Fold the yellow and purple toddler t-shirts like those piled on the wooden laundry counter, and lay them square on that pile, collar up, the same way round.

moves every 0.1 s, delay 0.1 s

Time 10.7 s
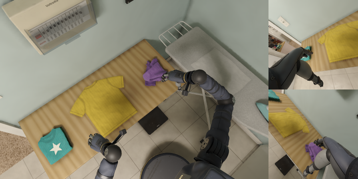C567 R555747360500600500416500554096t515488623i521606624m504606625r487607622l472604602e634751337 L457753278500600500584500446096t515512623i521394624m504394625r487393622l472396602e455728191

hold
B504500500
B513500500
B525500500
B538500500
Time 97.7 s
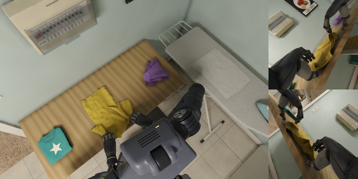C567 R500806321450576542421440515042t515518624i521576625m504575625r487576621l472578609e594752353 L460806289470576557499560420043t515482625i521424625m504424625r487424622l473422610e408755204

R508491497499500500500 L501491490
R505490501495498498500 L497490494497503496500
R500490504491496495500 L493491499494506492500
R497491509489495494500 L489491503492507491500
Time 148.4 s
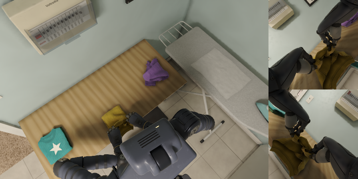C567 R490799319457583535425446538000t514540625i524551626m504552626r487547621l472549609e609770307 L469799302475583549522554419000t515460625i523448626m504449626r487453622l472451609e409755245

R505514493 L506514492e509514487
R502505498501500501500 L502505497
hold
hold
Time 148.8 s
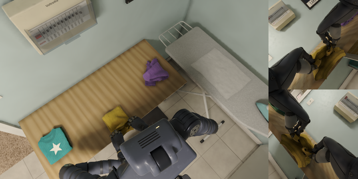C567 R493806315454580539428441536000t514540625i524551626m504552626r487547621l472549609e612768302 L472805298472580553520559421000t515460625i523448626m504449626r487453622l472451609e413762239

hold
hold
hold
hold
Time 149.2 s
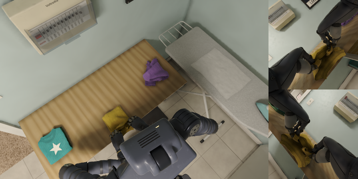C567 R493806315454580539428441536000t514540625i524551626m504552626r487547621l472549609e612768302 L472805298472580553520559421000t515460625i523448626m504449626r487453622l472451609e413762239

hold
hold
L500500500
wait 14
R501502498501500500500 L501502499501500501500e502503496
R502504497502500501500 L502503497502500502500e504506491
R503504496502500502500 L503504496502500502500e505507490
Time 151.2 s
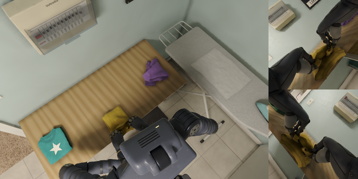C567 R493806315454580539428441535000t514540625i524551626m504552626r487547621l472549609e612768302 L472806298471580553519559422000t515460625i523448626m504449626r487453622l472451609e413762239

R503504496 L503504496502500501500e504507491
Le502504494
hold
hold
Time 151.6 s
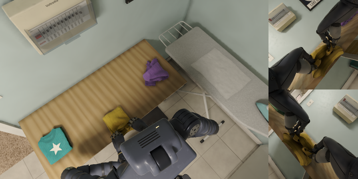C567 R494807314453578541429439534000t514540625i524551626m504552626r487547621l472549609e612768301 L473807297470578555518561423000t515460625i523448626m504449626r487453622l472451609e415765235

hold
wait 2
R500499500t502514495i497492497m500497498r500504501l499504501 Lt501486495i498508497m500502498r499496501l499497502e501501496
R500498500t501495500i499510502m500512501r499516503l496516503 L500498500t500505500i499486503m500488501r498481503l496485504
R501497499t501472501i500529502m500531500r499533502l498535501 L501497499t500528500i499470501m500469501r499465501l498467502e501503491
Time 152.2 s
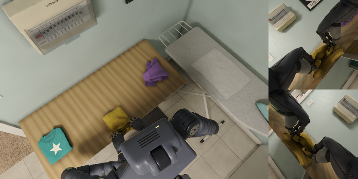C567 R494807314453578541429439534000t514540625i523551626m504553626r487548621l472549609e612768301 L473807297470578555518561423000t515460625i522448626m504449626r487452622l472450609e415765234

R502497499t502468500i500534500m500534499r500537500l503531500 L502497498t501532500i500466500m500466500r500468500l502465498e502504489
R502497498t501469498i499531497r501525498l504521498 L502497497499500500500t500529499i499476498m500477499r502481498e501503489
R502496497499500499500t500485498i498516496m500511498r501512498l503512497 L502496498499500499500i499487498m500488499r502490498l503489497e501502490
R502496497498500499500r501504499 L502496498499500498500m500495499r501493499l501494498e501502490
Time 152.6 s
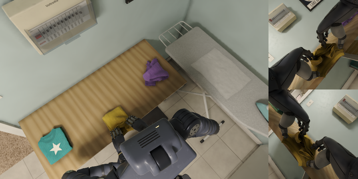C567 R494806314453578540429439534058t515511625i522582627m504586626r487586623l472584611e613767301 L473806296470578554518561423058t515489625i521416627m504416626r487417623l472415610e416766230

R502496497498500498500 L502496497498500498500i500497499e501502491
R503496497498500498500 L502496496497500498500e500501494
R503496496497500497500 L503496496497500497500
R502496497496500496500 L503496497496500497500
